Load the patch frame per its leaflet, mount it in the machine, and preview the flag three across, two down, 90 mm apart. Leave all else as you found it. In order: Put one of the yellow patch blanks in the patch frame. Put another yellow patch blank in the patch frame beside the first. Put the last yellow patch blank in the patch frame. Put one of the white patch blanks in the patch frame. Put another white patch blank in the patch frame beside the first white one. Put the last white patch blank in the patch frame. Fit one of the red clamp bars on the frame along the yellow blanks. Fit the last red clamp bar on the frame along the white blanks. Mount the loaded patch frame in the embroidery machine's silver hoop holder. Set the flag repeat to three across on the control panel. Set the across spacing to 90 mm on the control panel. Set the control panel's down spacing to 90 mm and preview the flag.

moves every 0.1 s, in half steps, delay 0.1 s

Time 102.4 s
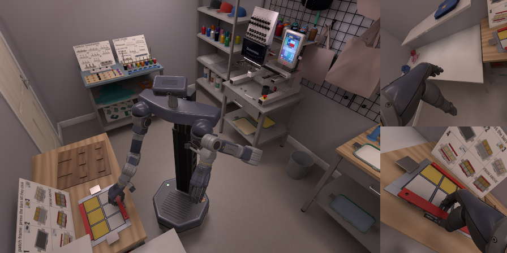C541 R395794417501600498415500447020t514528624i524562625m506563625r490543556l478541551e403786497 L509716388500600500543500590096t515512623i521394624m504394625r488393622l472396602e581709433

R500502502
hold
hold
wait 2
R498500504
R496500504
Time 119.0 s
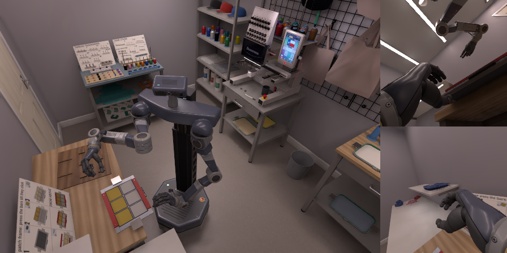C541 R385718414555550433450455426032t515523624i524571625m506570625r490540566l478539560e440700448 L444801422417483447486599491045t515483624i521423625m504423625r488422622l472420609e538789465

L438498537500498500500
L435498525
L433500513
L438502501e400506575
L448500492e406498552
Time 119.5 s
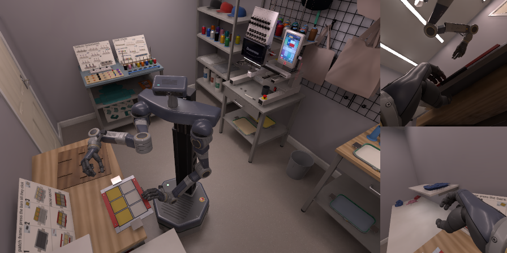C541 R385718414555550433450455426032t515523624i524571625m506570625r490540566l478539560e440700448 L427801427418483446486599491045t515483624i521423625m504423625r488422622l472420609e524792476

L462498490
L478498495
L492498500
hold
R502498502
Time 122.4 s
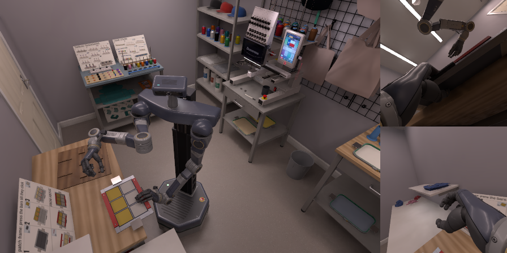C541 R386718414555550433450455426032t515523624i524571625m506570625r490540566l478539560e440700448 L420801425418483446486599490006t515465625i521445626m504442625r488445622l472440610e509792483

Lt499500500m500504500
Lt500500499m500505500r500501499
L500498502t500496499i500505499m500501500r500502499
L500496502t501491498i500507498m500500499l500501500
R502498502 L502490502t501485496i499510497m500502498r500503499
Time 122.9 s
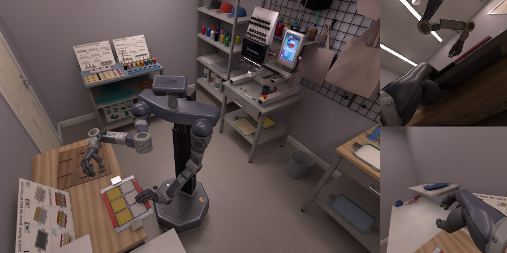C541 R385718414555550433450455426032t515523624i524571625m506570625r490540566l478539560e440700448 L420801425418483446486599491003t515464625i521445626m504446626r487447622l473439609e509792483

L502482500498500502500t502480493i499511496m500503498r501503499
L504466500498498504500t502479493i499509497l500501500
L510446502498496504500i499507497
L518432503498492504500
L526428499498484504500t503479492i500504498l500502499
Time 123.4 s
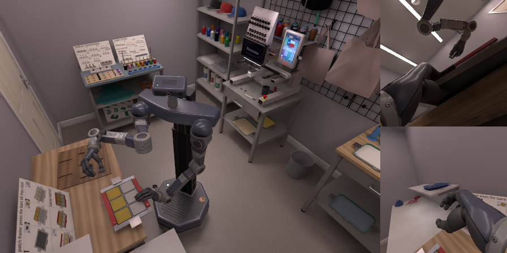C541 R385718414555550433450455426032t515523624i524571625m506570625r490540566l478539560e440700448 L421793425419483444486599490001t514465625i520450625m504448624r488447622l473439610e521793478

L532430497500480504500e574492417
L540428496500476502500e559486441
L546426494500472502500
L544422496500472504500
L544420496500472504500e527488469
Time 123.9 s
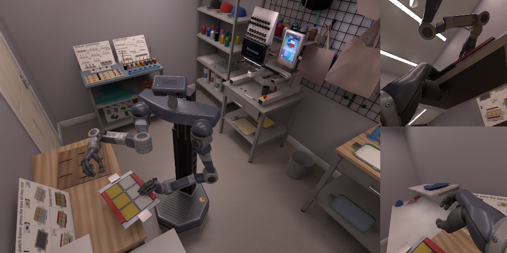C541 R385718414555550433450455426032t515523624i524571625m506570625r490540566l478539560e440700448 L430776423431483430489599488001t515464625i521449625m504448624r488447622l473440609e537790463

L544422494498470504500e522488465
L542426496498472504500e513488471
L536434496498476504500e509490478
L528446497498482502500e503492480
L520464499498488502500e501498488
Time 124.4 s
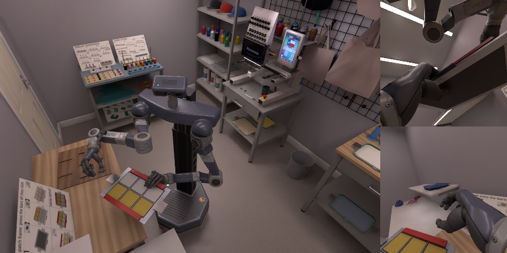C541 R386718414555550433450455426032t515523624i524571625m506570625r490540566l478539560e440700448 L442756420451483414491599486001t515464625i521449625m504448624r488447622l473440609e543786454

L512478501498492502500e498502498
L506488502
hold
hold
L500498502498500504500
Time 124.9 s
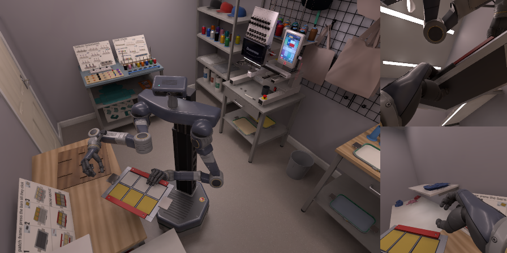C541 R386718414555550433450455426032t515523624i524571625m506570625r490540566l478539560e440700448 L445751420457483411493599485001t515464625i521449625m504448624r488447622l473440609e544785452

hold
hold
Lt504479493i499504499m500502499r500504498l500501500
hold
hold
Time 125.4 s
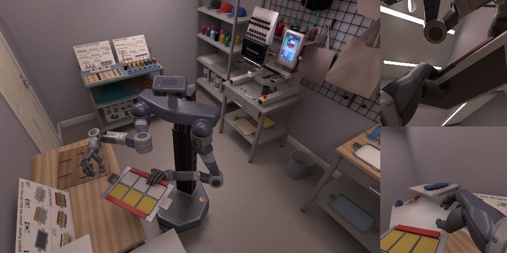C541 R386718414555550433450455426032t515523624i524571625m506570625r490540566l478539560e440700448 L445751419457483411492599485001t515464625i521448625m504448624r487448622l473440609e543786453

Re500514496
Re502532492
Re498542492
hold
hold
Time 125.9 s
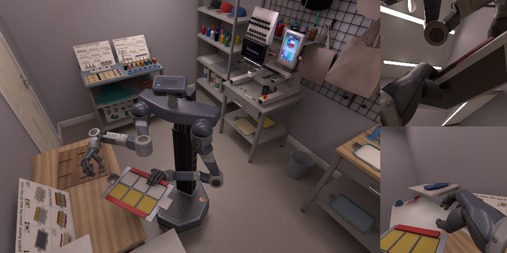C541 R386718414555550433450455426032t515523624i524571625m506570625r490540566l478539560e440706447 L445751419457483411492599485001t515464625i521448625m504448624r487448622l473440609e543785453

L502496504
hold
hold
hold
B500500501
B501501504
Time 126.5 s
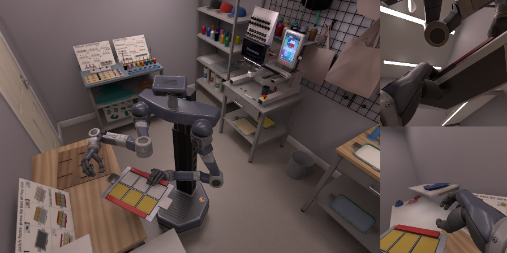C541 R386718414555550433450455426032t515523624i524571625m506570625r490540566l478539560e440707447 L445751420457483411492599485001t515464625i521448625m504448624r487448622l473440609e543785452

B502502509
B502503514
B503504519
B504504523
B504505527
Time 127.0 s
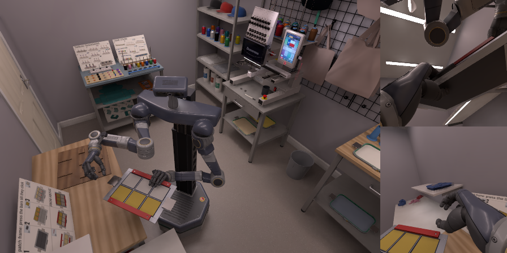C541 R392718408559550436454455423032t515523624i524571625m506570625r490540566l478539560e445707443 L451751416462483409492599485001t515464625i521448625m504448624r487448622l473440609e548785454

B505506532
B506507536
B506508540
B507509544
B508510549
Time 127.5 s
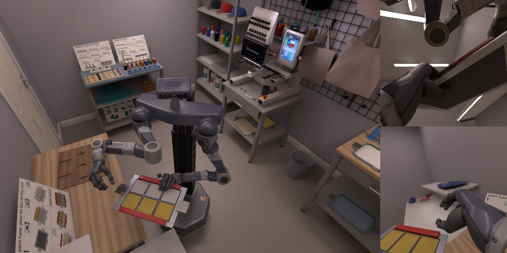C541 R409718392567550445465455418032t515523624i524571625m506570625r490540566l478539560e459707434 L467751409474483405495599484001t515464625i521448625m504448624r487448622l473440609e558785460

B508511553
B509511556
B509512559
B510513562
B510513565
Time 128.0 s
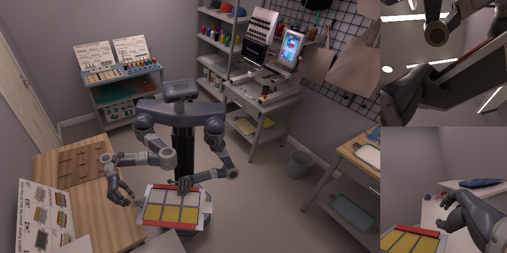C541 R441718373577550460484455412032t515523624i524571625m506570625r490540566l478539560e481707424 L494751401495483402498599483001t515464625i521448625m504448624r487448622l473440609e573785472

B510514568
Lt503479492i500504498m500503498r501503499 B511515571
B512515574
B511515576
B511516577
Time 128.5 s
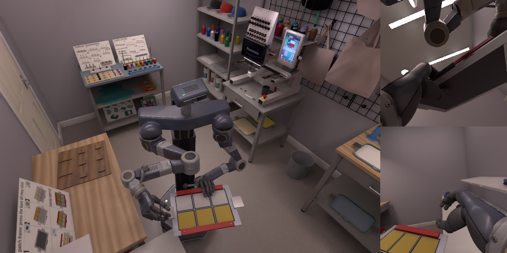C541 R487718359585550483509455411032t515523624i524571625m506570625r490540566l478539560e512707419 L530751401522483404503599483001t515464625i521448625m504448624r488448622l473440609e586785491

B512516579
B513516581
B513517582
B512517583
B512517584
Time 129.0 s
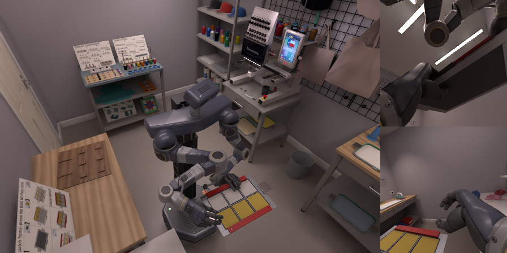C541 R535718358586550507533455417032t515523624i524571625m506570625r490540566l478539560e539707422 L565751410548483414508599485001t515464625i521448625m504448624r488447622l473440609e594785510

B513517585
B513518585
B513518584
B512517583
B512517583
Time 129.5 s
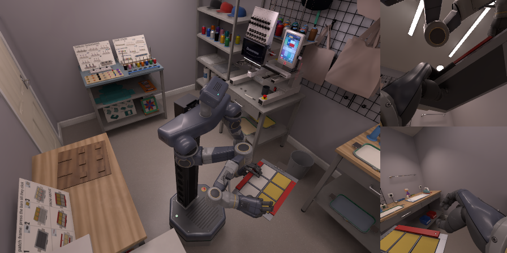C541 R590718375579550535558455432032t515523624i524571625m506570625r490540566l478539560e573707437 L601751434574483434512599488001t515464625i521448625m504448624r488447622l473440609e596785537

B512517583
B513517582
B512516580
B512516579
B512516577
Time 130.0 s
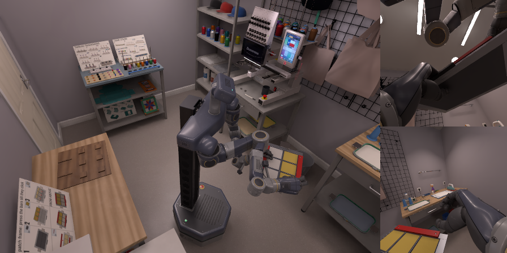C541 R639718411562550560578455456032t515523624i524571625m506570625r490540566l478539560e603707466 L629751470592483464516599493001t515464625i521448625m504448624r488447622l473440609e587785567

B512515575
B511514572
B510514570
B510514567
B510513564
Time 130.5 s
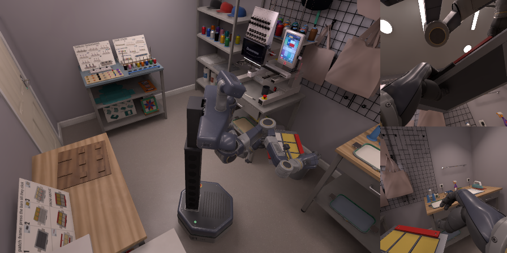C541 R667718451543550575587455480032t515523624i524571625m506570625r490540566l478539560e617707493 L641751504598483491517599498001t515464625i521448625m504448624r488447622l473440609e573785586

B510512561
B509512557
B508511554
B508510550
B507509547
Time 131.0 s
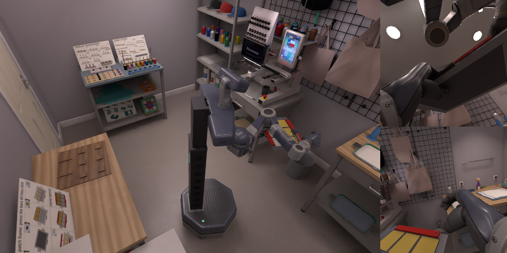C541 R681718488525550583589455500032t515523624i524571625m506570625r490540566l478539560e623707516 L643751534598483514517599501001t515464625i521448625m504448624r488447622l473440609e560785598

B507509542
B506508538
B505507534
B505505530
B504505525
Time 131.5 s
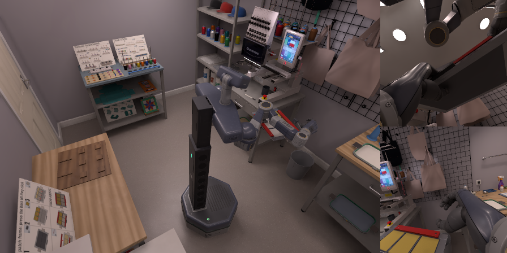C541 R685718512513550586589455513032t515523624i524571625m506570625r490540566l478539560e624707530 L641751552595483527517599504001t515464625i521448625m504448624r488447622l473440609e551785603

B503504521
B503503517
B502502512
B501501507
hold
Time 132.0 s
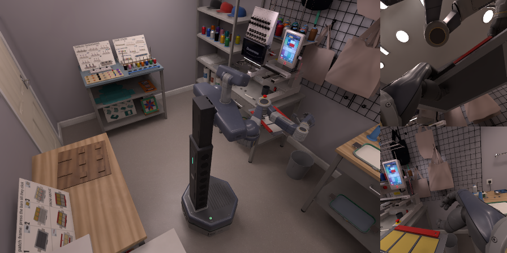C541 R686718525506550586587455520032t515523624i524571625m506570625r490540566l478539560e623707538 L639751562592483534516599505001t515464625i521448625m504448624r488447622l473440609e545785606

hold
hold
Lt503479492i500504499m501504498r500504498
hold
hold
hold
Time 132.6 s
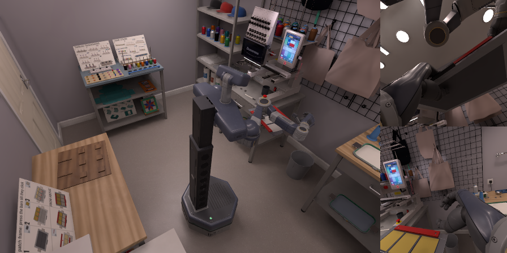C541 R686718525506550586587455520032t515523624i524571625m506570625r490540566l478539560e623707539 L639751562592483535516599505001t515464625i521447625m505448623r487448622l473440609e545785606

hold
L490498496500508498500
L482498493502514498500
L480498493502514496500
L484496495500510496500
L490496496500506498500
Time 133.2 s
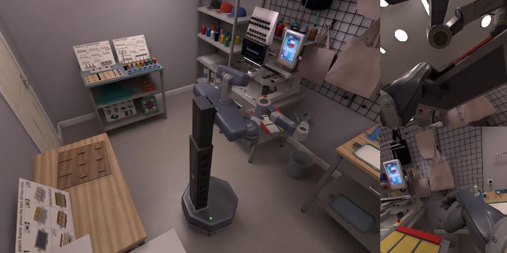C541 R686718525506550586587455520032t515523624i524571625m506570625r490540566l478539560e623707539 L636751561595482527517598505001t515464625i521447625m505448623r487448622l473440609e545782611

hold
hold
hold
hold
R498494498 L498494500
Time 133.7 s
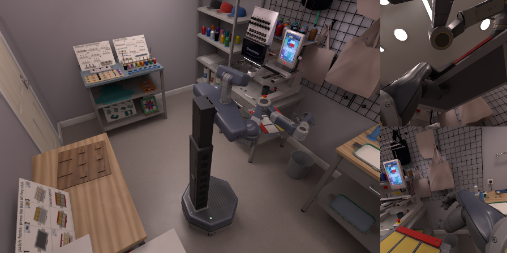C541 R686718525506550586587455520032t515523624i524571625m506570625r490540566l478539560e623707539 L635751560595483524517598504001t515464625i521447625m505448623r487448622l473440609e545781613

R498482498e500484500 L498480500e500484500
R496468498e500468500 L498464498e500466500
R496460498e500460500 L496458498e500458498
R496466498e500466500 L496464498e500466498
R498478498e500480500 L498478498e500480498
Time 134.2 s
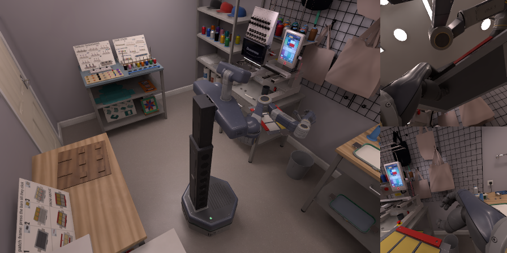C541 R686712525506550587587455520032t515523624i524571625m506570625r490540566l478539560e623701539 L635745560595483524517598504001t515464625i521448625m505448623r487448622l473440609e545775613

hold
hold
L498496500
hold
hold
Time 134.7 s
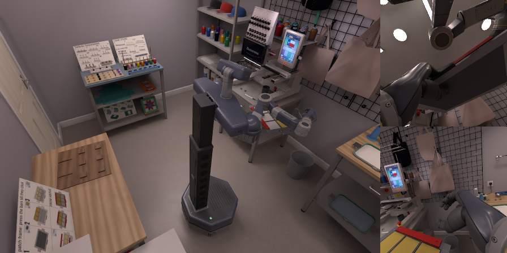C541 R686710525506550586587455520032t515523624i524571625m506570625r490540566l478539560e623698539 L635742560595483524517598504001t515464625i521448625m505448623r487448622l473440609e545773613

Lm500503499l501502499
B500501500
B502507501
Lm500503498l501500500 B504515503
B507523505
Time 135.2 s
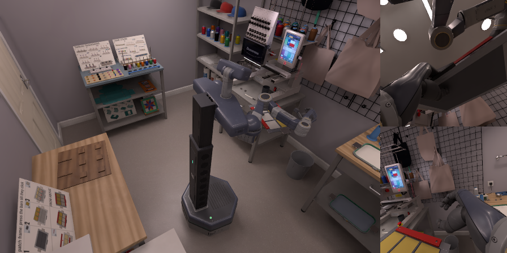C541 R686709527506549587587455520032t515523624i524571625m506570625r490540566l478539560e623698542 L635742563595482525517598505001t515464625i521448625m504448624r487448622l473441609e544773616

B509530506
B511537507
Ll499500500 B513544508
B514550509
B515554510
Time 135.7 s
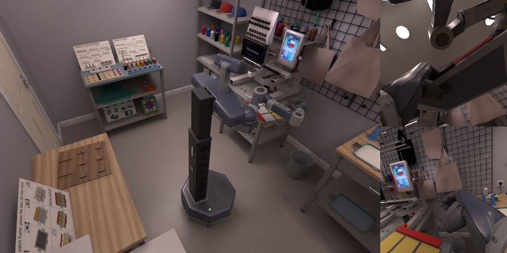C541 R684709551503550587587455522032t515523624i524571625m506570625r490540566l478539560e621698561 L632742585595483527517598505001t515464625i521448625m504448623r487448622l473440609e541773633

B516558511
B518562512
B518564513
B518565513
B518566512
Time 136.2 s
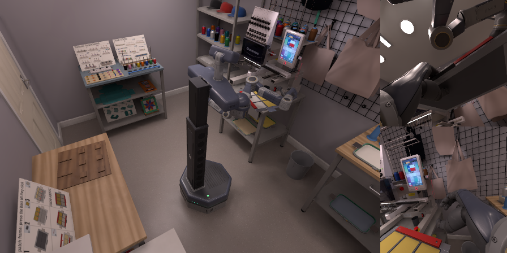C541 R678710598499550587585455527032t515523624i524571625m506570625r490540566l478539560e614698606 L625742629593483532516598506001t515464625i521448625m504448623r487448622l473439609e530773674

B519565512
B518563512
B517561512
Li499505498l501501500 B516558511
B515553510
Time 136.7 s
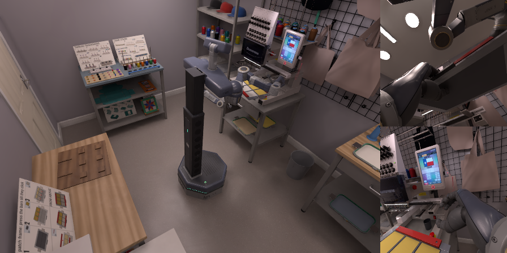C541 R670709640495550586584455531032t515523624i524571625m506570625r490540566l478539560e606698645 L616742669592483536516598506001t515464625i521448625m504448623r487448622l473439609e519773709

B514547509
B512541508
B510535507
B508528506
B506521504
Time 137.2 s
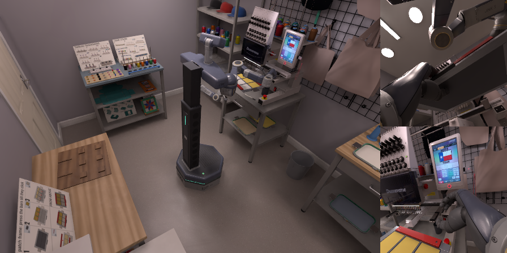C541 R665709665493550586583455533032t515523624i524571625m506570625r490540566l478539560e602698666 L609742692591483539516598507001t515464625i521448625m504448623r487448622l473440609e513773728

B504513502
hold
hold
hold
hold
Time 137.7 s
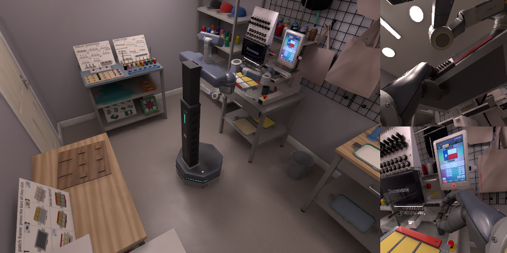C541 R664709669492550586583455533032t515523624i524571625m506570625r490540566l478539560e600698673 L608742697590483539516598507001t515464625i521448625m504448623r487448622l473440609e511773734

hold
hold
hold
hold
hold
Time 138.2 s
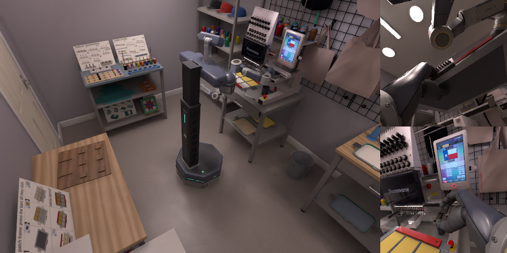C541 R663709670492550586583455534032t515523624i524571625m506570625r490540566l478539560e600698673 L608742697590483539516598507001t515464625i521448625m504448623r487448622l473440609e511773734

L496498510500498498500
L491498528500496498500
L484498545498494496500
L481498559498494496500
L479498565498492496500
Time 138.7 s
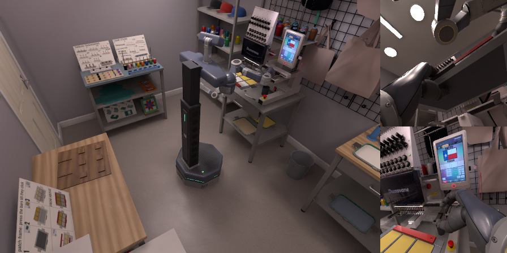C541 R664709670492550586583455533032t515523624i524571625m506570625r490540566l478539560e600698673 L606742705589482542516598507001t515464625i521448625m504448623r487448622l473439609e509770737

L479500563498490498500
L481500563498492498500
L489498562498492496500t504478491i500504499l499501500
L511496555
L536498544500496498500
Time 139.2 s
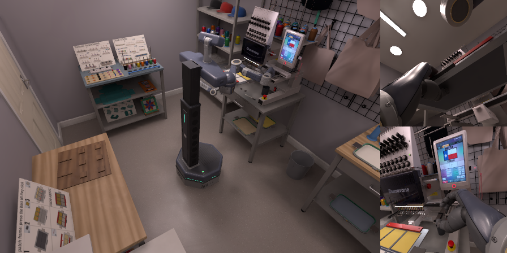C541 R663709670492550586583455533032t515523624i524571625m506570625r490540566l478539560e600698673 L602743723585482549517598506001t515464625i521447625m504448623r487448622l472440609e501763744

L549498532i499505498l500502499
L545498524e528510497
L531498515e522506501
L516496507
L508496502
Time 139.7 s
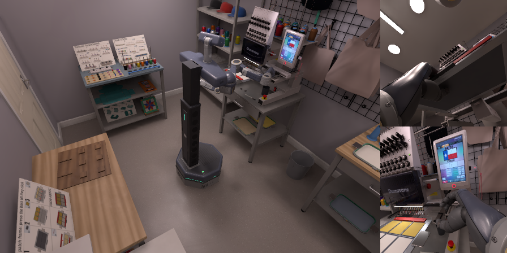C541 R664710670492550586583455533032t515523624i524571625m506570625r490540566l478539560e600698673 L613743732585483550516598506001t515464625i521448625m504448623r487448622l472441608e506764744

L506496500
hold
L500498498
hold
L498496498
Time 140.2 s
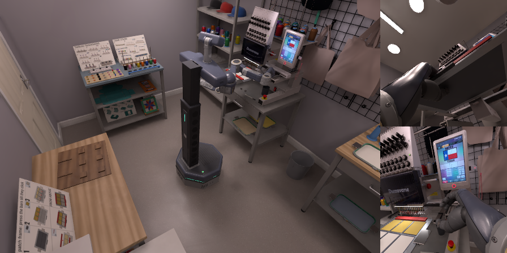C541 R663709670492550586583455533032t515523624i524571625m506570625r490540566l478539560e600698673 L615743732585483550516598506001t515464625i521448625m504448623r487448622l472441608e507765743

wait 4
Lt502478492r501504498l501500500
L496496496
hold
hold
hold
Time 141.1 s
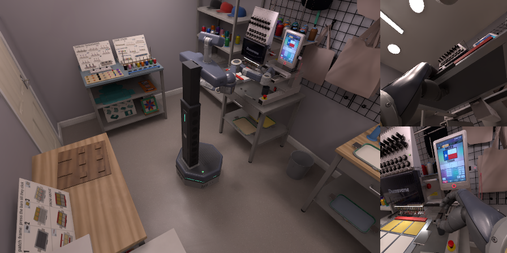C541 R663709670492550586583455533032t515523624i524571625m506570625r490540566l478539560e600698673 L615743732585483550516598506001t515464625i521448625m504448623r487448622l473440609e507765743

hold
hold
hold
L506498500
L516498505502502496500
L524498511
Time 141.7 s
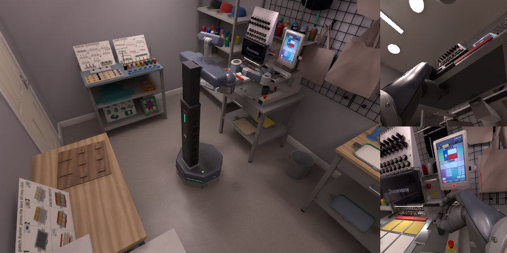C541 R663709670492550586583455533032t515523624i524571625m506570625r490540566l478539560e600698673 L616743733585482549517598507001t515464625i521448625m504448623r487448622l473440609e508766743

L529496515500502498500
L533496516
L531496515e530502503
L522496511
L512496505
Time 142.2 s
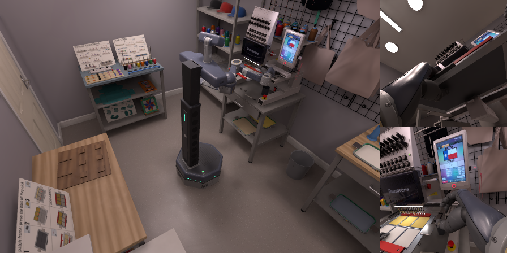C541 R664709670492550586583455533032t515523624i524571625m506570625r490540566l478539560e600698673 L625743737586482549517598506001t515464625i521448625m504448623r487448622l473440609e514766743

L506494502
L504490500
L504486500
L502488500
L500492500
